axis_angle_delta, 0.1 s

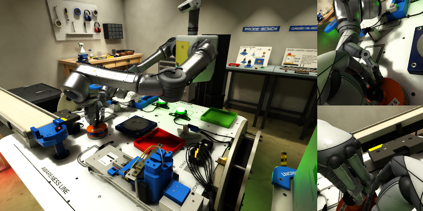R 676 283 57, -13 78 -61, 99 15 -1, 19, tips 14 25 134, 17 74 135, 7 47 80, -11 43 71. L 677 317 73, 1 0 -100, 10 99 0, 21, tips 16 -33 133, 25 -73 135, 6 -66 133, -11 -46 60. Base. Camera 563 1048 450, -24 -88 -40, -97 26 0

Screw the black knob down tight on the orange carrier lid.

right position: 0.2 -0.1 -1.2; rotation: -0.55 -0.81 -0.19 1.3; gripper: 2.3; thumb: -0.1 -0.3 0.1; index: 0.0 0.0 0.0; middle: 0.0 0.0 -0.1; ring: 0.0 0.0 0.0
left position: -0.3 0.0 -0.1; rotation: 0.02 0.19 -0.98 5.6; gripper: 0.4; thumb: 0.1 -2.5 -0.8; index: -0.1 2.0 -0.5; middle: 0.1 0.5 -0.1; ring: 0.0 0.1 0.0
base: 0.0 0.0 0.0
